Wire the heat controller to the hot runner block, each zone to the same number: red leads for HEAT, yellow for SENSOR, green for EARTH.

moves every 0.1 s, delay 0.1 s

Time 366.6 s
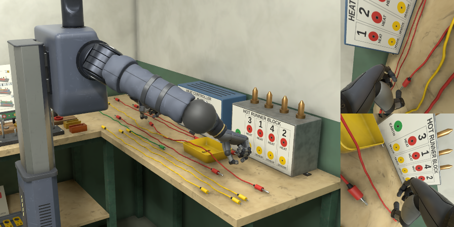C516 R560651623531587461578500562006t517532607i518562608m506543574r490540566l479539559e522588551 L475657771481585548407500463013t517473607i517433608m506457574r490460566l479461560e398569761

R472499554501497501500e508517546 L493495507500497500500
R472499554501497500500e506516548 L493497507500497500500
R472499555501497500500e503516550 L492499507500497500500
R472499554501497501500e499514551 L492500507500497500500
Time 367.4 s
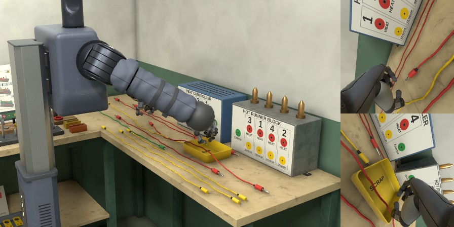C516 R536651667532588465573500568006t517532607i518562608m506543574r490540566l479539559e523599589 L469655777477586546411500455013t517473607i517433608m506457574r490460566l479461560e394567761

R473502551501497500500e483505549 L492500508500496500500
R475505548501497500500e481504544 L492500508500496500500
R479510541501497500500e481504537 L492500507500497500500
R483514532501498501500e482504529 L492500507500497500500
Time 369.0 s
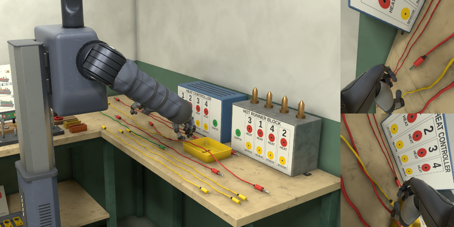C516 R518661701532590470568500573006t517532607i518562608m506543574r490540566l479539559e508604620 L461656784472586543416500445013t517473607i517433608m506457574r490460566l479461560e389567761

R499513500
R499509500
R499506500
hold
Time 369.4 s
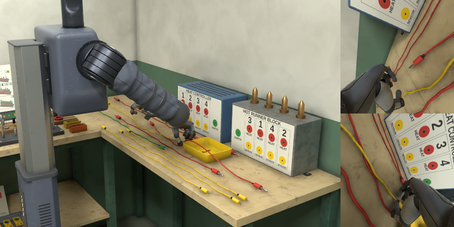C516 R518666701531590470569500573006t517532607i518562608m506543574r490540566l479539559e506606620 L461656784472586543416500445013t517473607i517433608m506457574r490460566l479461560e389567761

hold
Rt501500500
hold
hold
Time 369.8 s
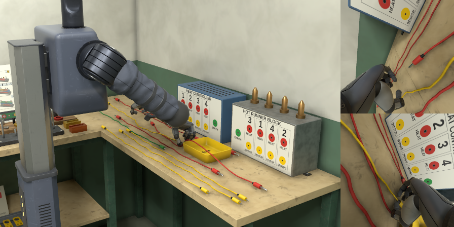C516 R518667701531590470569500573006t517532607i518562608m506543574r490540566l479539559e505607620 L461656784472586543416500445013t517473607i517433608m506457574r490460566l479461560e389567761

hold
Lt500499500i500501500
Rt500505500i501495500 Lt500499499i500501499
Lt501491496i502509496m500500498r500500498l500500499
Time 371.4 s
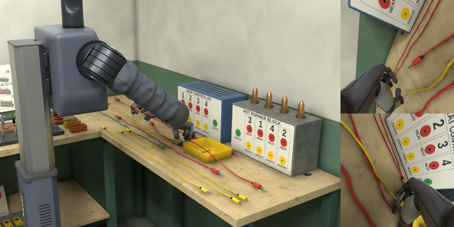C516 R518667701531590470569500572000t518539606i519552607m507544570r490540562l479540556e505607620 L461656784472586543416500445006t518468606i518438608m506457574r490460566l479461560e389567761

Rt501510495i502490494m500500497r500500497l500500498
Rt501507497i502493496m500500497l500500498
Rt500504498i501496498r500501499
R500500500m500500501r499501501l500500501
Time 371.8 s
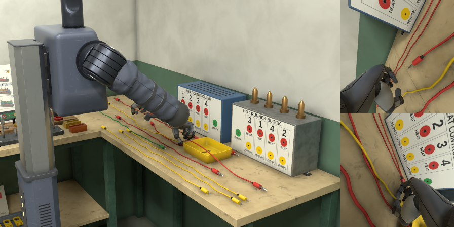C516 R518666701532590470569500572000t519538606i522552608m507544566r490540559l479540553e505606620 L461656784472586543416500445006t518468606i518438608m506457574r490460566l479461560e389567761

R499499501m500500503l500500502 L500500500
R499494502500502500500t500506497i500494497r500500502
R498488504501507501500
R497483505502513503500t501507497i501493496
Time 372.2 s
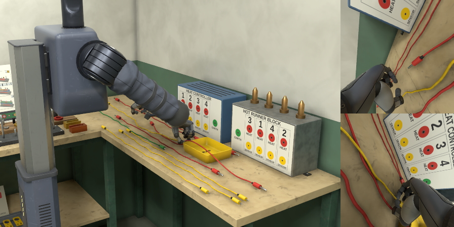C516 R518665701530590470571500571000t518537606i520552608m507544569r490541561l479540555e505606620 L461656784472586543416500445006t518468606i518438608m506457574r490460566l479461560e389567761

R499479504503517504500t501508496m500500499r500501499e499488515
R501476503504520505500i501492495e504480517
R508475498503519506500t501509495i501491494l500500499e510479509
R516474491502513508500t500510495m500500499r500500499
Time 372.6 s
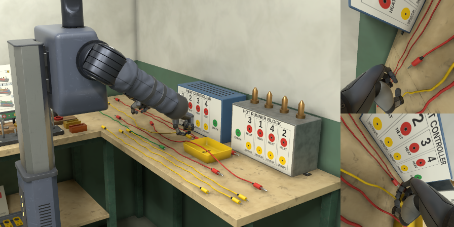C516 R517656703516593468587502550000t518538607i521552608m507544568r490541561l479540555e505601626 L461656784472586543416500445006t518468606i518438608m506457574r490460566l479461560e389566761

R526474482502504509500t500510494i500490493
R533474476502496509500i502490494m500500498r500500499
R538478469502489508500t501508496i502493495m500500499
R539482464502484507500i501492495
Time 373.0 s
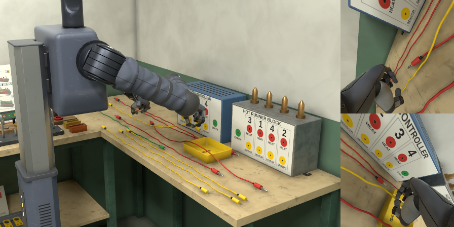C516 R528645695503595470587512548000t518538606i520552608m507544567r490541560l478540554e514596619 L461656784472586543416500445006t518468606i518438608m506457574r490460566l479461560e389567761

R538488458502480505500t500509495e527490439
R536493453503476502500t499510495i497492495e522490431
R535497449504473500500t499508496i496494496m500500501e515491426
R534500447505472499500t499507496i496495496m500500502r500500501l501500501e507490425
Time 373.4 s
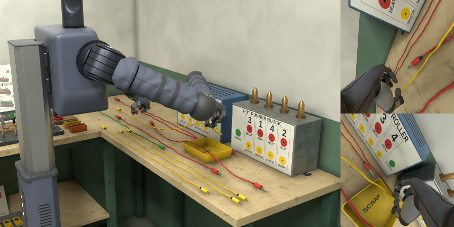C516 R545640677507597475566514574000t519538607i523552608m507544566r490541559l478540554e526592594 L461656784472586543416500445006t518468606i518438608m506457574r490460566l479461560e389566761

R533502446504474498500i499493495e500488430
R531504447503477496500t500508496i500492495m500500502r500500502e495487437
R526507448502483493500l500500501
R521512449500491490500t501509495i501491494
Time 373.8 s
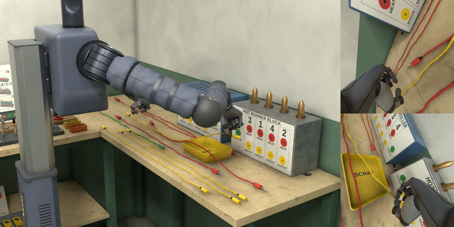C516 R561642652521597486534506594000t518538607i520552608m507544569r490541561l479540555e526586558 L461656784472586543416500445006t518468606i518438608m506457574r490460566l479461560e389566761

R516516452499499487500t501510495i501490494
R511519456498506485500t501511494i502490493m500500499r500500499l500500499
R506517464497508486500i502489493m500500498r500500498
R504513474498506489500t502512493m500500497r500501497l500500498
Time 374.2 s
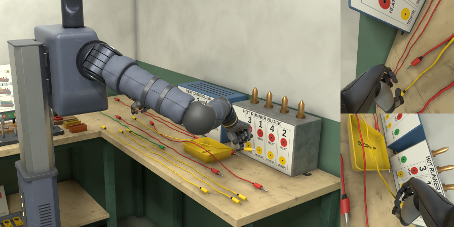C516 R567648634537591483537502593000t517538606i519552608m507544569r490541561l479540555e520587545 L461656784472586543416500445006t518468606i518438608m506457574r490460566l479461560e389566761

R503508485499504494500i502488492
R501504493499502497500t502513493m500501498
Rt502514492i502487491r499500499l500501499
Rm500501498r499500499
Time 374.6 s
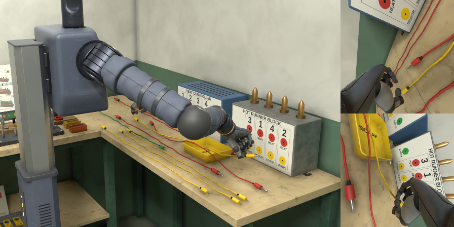C516 R568651628544587480542500591000t518538606i520552608m507544566r490542559l478540553e517588541 L461656784472586543416500445006t518468606i518438608m506457574r490460566l479461560e389566761

Rt502515491i503486490r500500498l500501499
Rt502513492i503487491
Rt501510494i502490493
Rt501507496i502493495m500499501r500500501 L500502500500501500500
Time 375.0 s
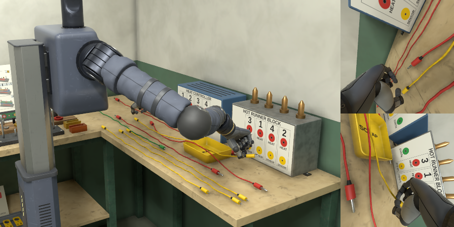C516 R568651628544587479542500591000t517538606i519552608m507545564r490542557l478542552e517589541 L461656784472586543416500445006t518468606i518438608m506457574r490460566l479461560e389566761

Rt501504498i501495497m500499503r500500502l501499502 L499507499500502500500
Rt500505498m500499504r500499503 L498512499500503501500
Rt500506497i499494496l501499502 L498516499500504501500
Ri500493496 L499518499500504500500
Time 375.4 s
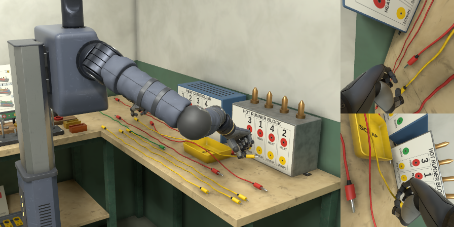C516 R568651628544587479542500591000t518538607i520552609m507544567r490541559l479541554e517589541 L461660784473586544414500448006t518468606i518438608m506457574r490460566l479461560e390567761

Rt501507496 L499518498500503500500
Rt501508496i502492495 L499513499501502500500
Rt501509495 L500507500
Ri502491494m500500499 L500503500
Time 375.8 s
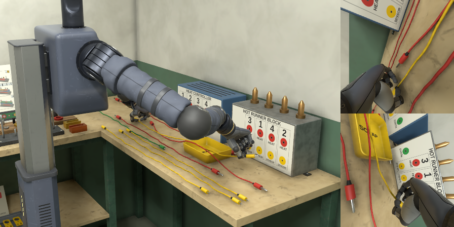C516 R568651628544587479542500591000t518538607i521552609m507544568r490541560l479540555e517589541 L461666783475585546412500452006t518468606i518438608m506457574r490460566l479461560e391570761

Rt500510495l500500499
Rt501510494i500490493r500501499
Rt501511494i502489493m500501499
Rt502512493
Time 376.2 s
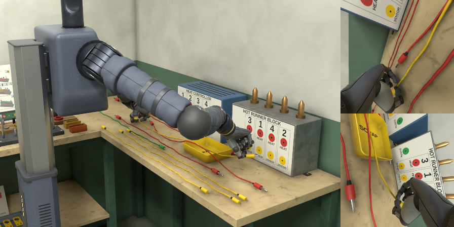C516 R568651628544587479542500591000t517538607i519552608m507544567r490542559l479540554e517589541 L461667784475585546412500452006t518468606i518438608m506457574r490460566l479461560e392571761

Ri502488492m500500499r499500499l500501499
Rt501513493m500500499
Rt502513492i502487491m500500498r500500499
Rt502514492r500501499l500500499 Le492508498
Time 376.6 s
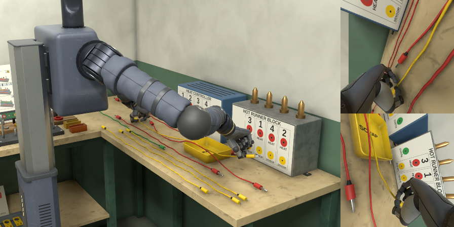C516 R568651628544587479542500591000t518538607i519552609m507544566r490542558l478541553e517589541 L461667783475585546412500452006t518468606i518438608m506457574r490460566l479461560e392571761

Rt502515491i503486490 Le487514496
Rt502512493i503488492 Le487516495
Rt501509495i502491494 Le488514495
Rt501506497i501494496m500500501r500499501l501500501 Le489513495
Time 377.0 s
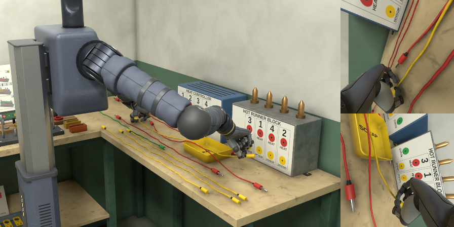C516 R568651628544587479542500591000t517538607i519552608m507544564r490543558l478541552e517588541 L461667783475585546412500452006t518468606i518438608m506457574r490460566l479461560e388576759

Rt501505498i501495497m500500503r500499502l501499502 Le489513495
Le490514494
Rt501506497i501494496m500500503r500499502l500499502 Le490515493
Le490515493
